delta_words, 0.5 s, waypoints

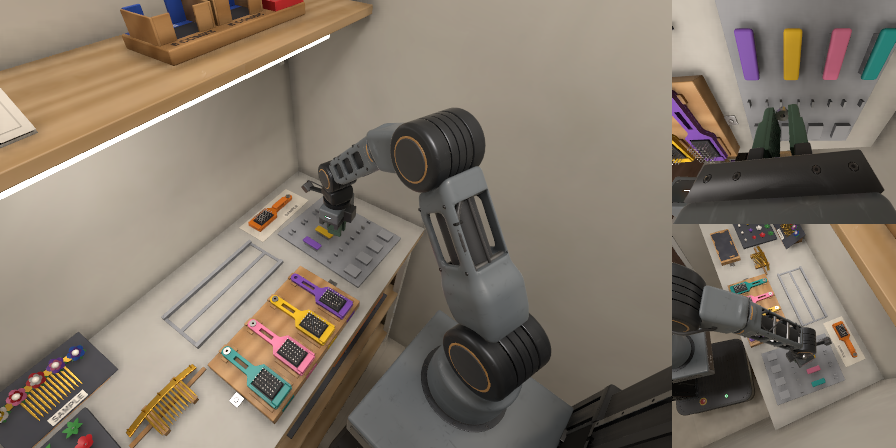R 6 672 613, 0 100 1, 47 -1 88, 14. Base. Camera 759, 0 73 68, 100 -1 0

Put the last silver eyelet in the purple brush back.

R left 70 near 93 cw 5 close 14 B500500500
